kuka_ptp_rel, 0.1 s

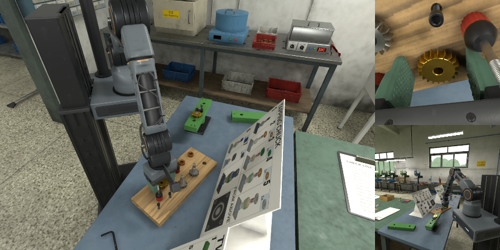R joints 83 50 103 0 28 -19, 118 -446 34, 0 0 -100, -90 -44 0, 62. Torso joints 587. Base. Camera 80 -898 645, 21 75 -63, 97 -26 1

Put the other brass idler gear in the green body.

GRIP(21.8)
